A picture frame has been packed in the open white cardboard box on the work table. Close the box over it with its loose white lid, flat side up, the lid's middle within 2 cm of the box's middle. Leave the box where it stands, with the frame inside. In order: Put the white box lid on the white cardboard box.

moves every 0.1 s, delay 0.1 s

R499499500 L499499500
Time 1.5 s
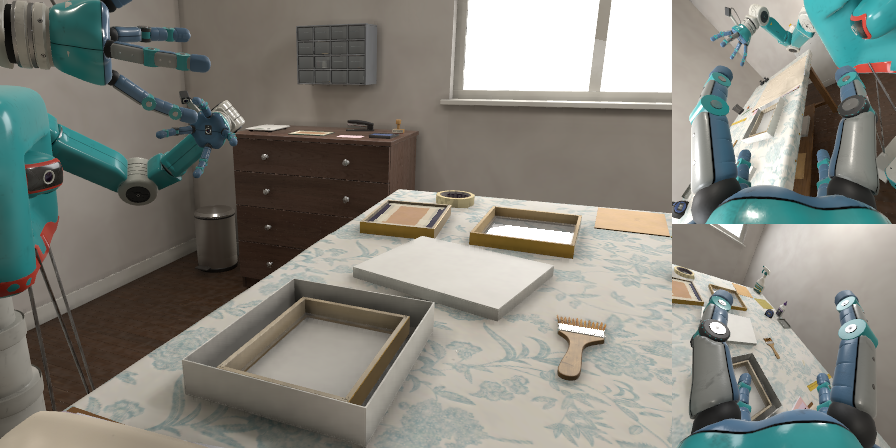C516 R459492399593507537535522409126t500427623i572500623m500572623r428500623e389541333 L428532519492507401401490508126t500573623i573500623m500427623r427500623e373567584

R507499502501498500500 L498499503
R519499504501494501500 L496498509
R529499506502491502500 L495498513
R534499508502490502500 L494499514
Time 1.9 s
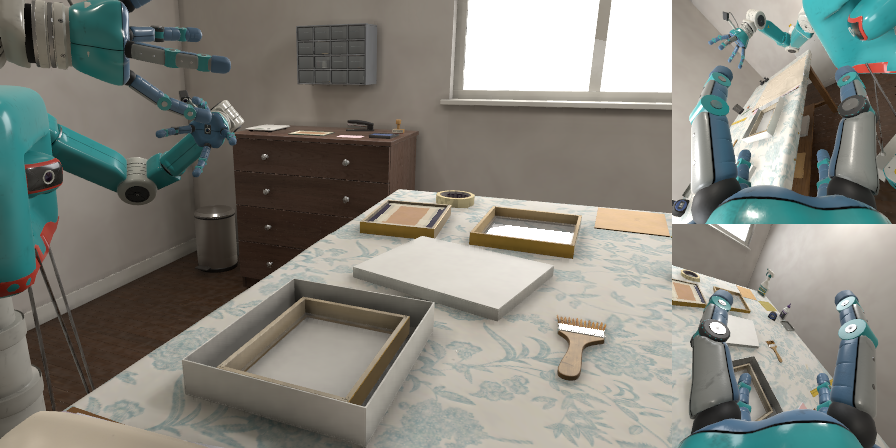C516 R467492401589507544542524412126t500427623i572500623m500572623r428500623e392539333 L427532523492507401401490508126t500573623i573500623m500427623r427500623e371567586

R539500509503488502500 L493499515
R544500511503486503500 L493499517
R547501512503486503500 L493499519
R547502512504486502500 L492499521
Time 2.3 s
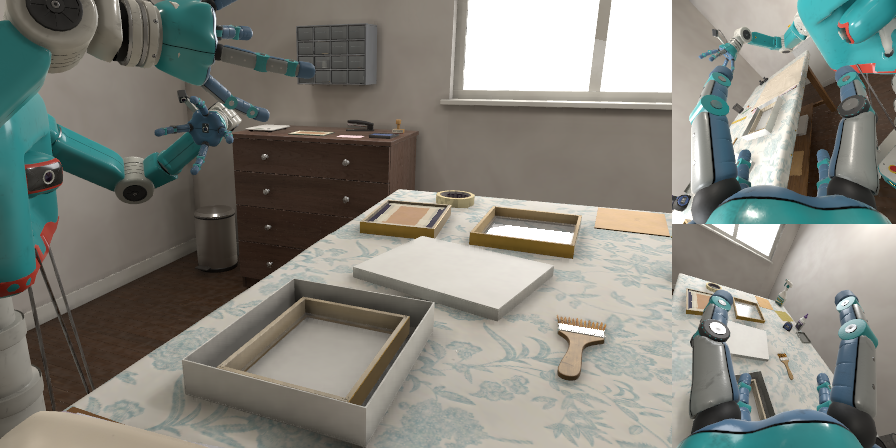C516 R485493407578509561557529423126t500427623i572500623m500572623r428500623e400531335 L424532530492507401401490508126t500573623i573500623m500427623r427500623e368567589

R545503512506488502500 L491499521
R543505511508490502500 L491498521
R537509512509491501500 L491498521
R531512513511493500500 L492499521
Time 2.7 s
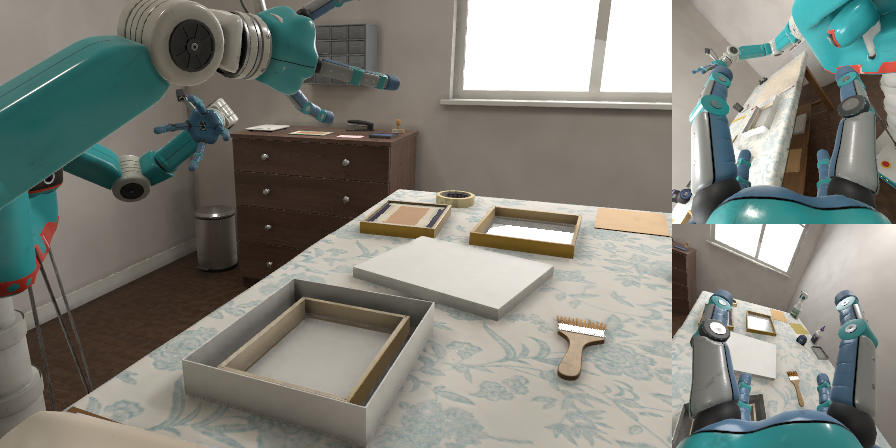C516 R504495412567504574567538437126t500427623i572500623m500572623r428500623e413530341 L421532539492507401401490507126t500573623i573500623m500427623r427500623e364566593

R525516515514496500500 L492499520
R520518515515499499500 L492499518
R518520514516501499500 L492498516
R516520513517502500500 L494498513
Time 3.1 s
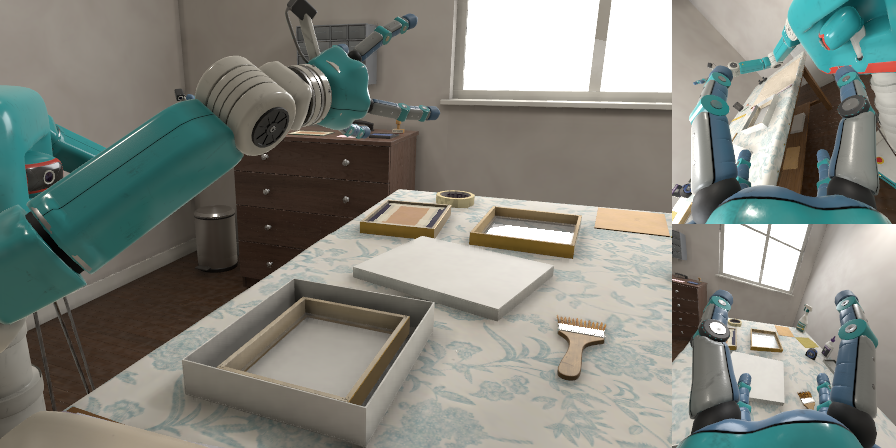C516 R514503418565487575569550449126t500427623i572500623m500572623r428500623e422545351 L418532548492507401401490508126t500573623i573500623m500427623r427500623e360565596

R515518514515503501500 L495499511
R514516514513504502500 L495499511
R513512513510505503500 L496498508
R512507514506506505500e506472492
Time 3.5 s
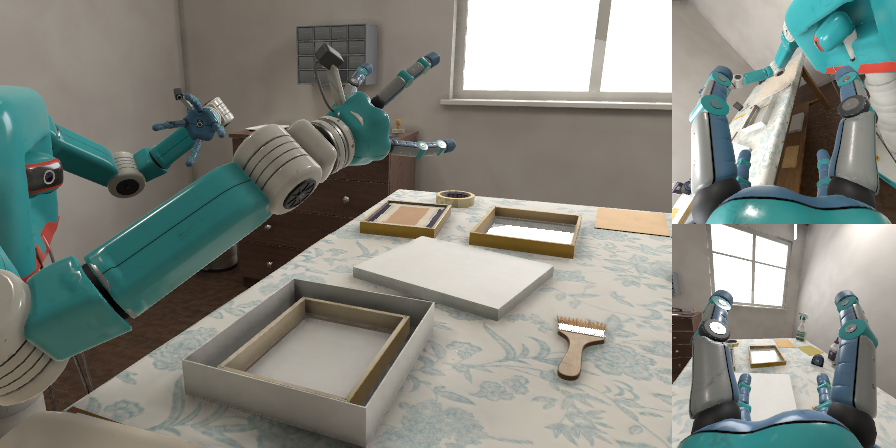C516 R521510424569475568565562456126t500427623i572500623m500572623r428500623e425553357 L416532552492507401401490508126t500573623i573500623m500427623r427500623e359565598

R511503515503505505500e505443483
R507500515501504504500e507432486
R506500505500505505500e504436492
R507501498499506506500e502449497
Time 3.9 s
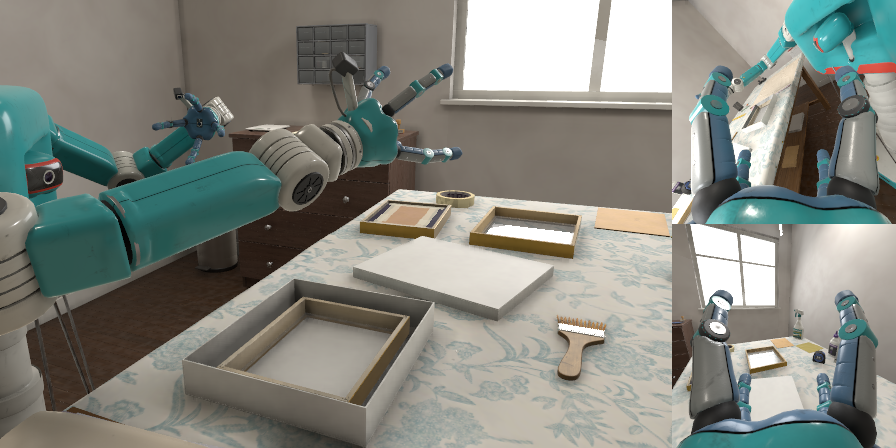C516 R525511430576478562557568454126t500427623i572500623m500572623r428500623e428528352 L416532552492507401401490508126t500573623i573500623m500427623r427500623e359565598

R507501499499506506500
R509500505498506507500
R511498509497508509500 L499499500
R513497511496510511500
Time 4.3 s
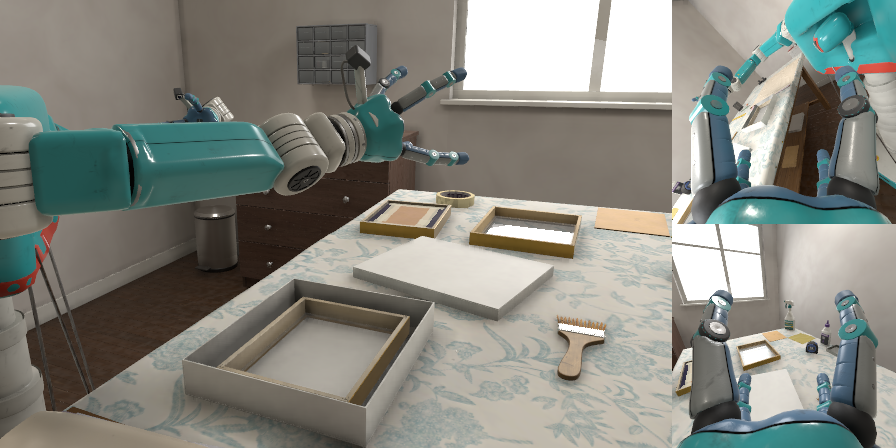C516 R529511431583488554545572447126t500427623i572500623m500572623r428500623e430513355 L416532552492507401401490508126t500573623i573500623m500427623r427500623e359565598

R514497512495511513500
R515497513494511514500
R515497513494511514500
R515496514494512514500
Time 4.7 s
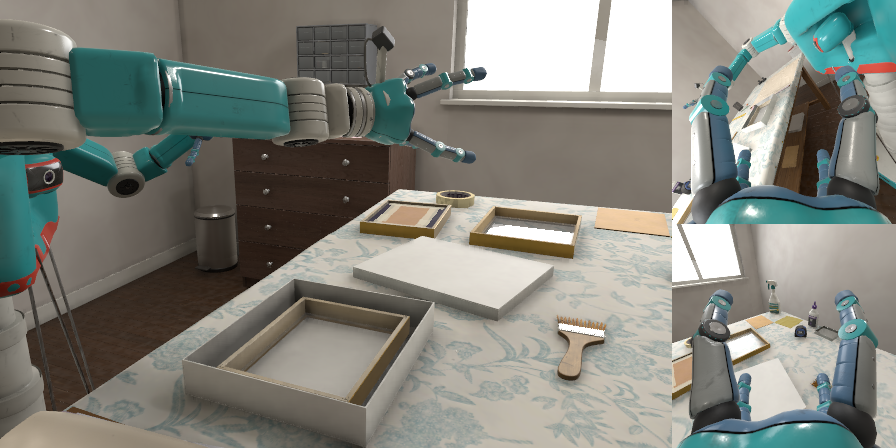C516 R536511436591508540521574436126t500427623i572500623m500572623r428500623e435498366 L416532552492507401401490508126t500573623i573500623m500427623r427500623e359565598

R515496514494512514500
R515496513495511514500
R514495512496511513500
R512495512496510512500
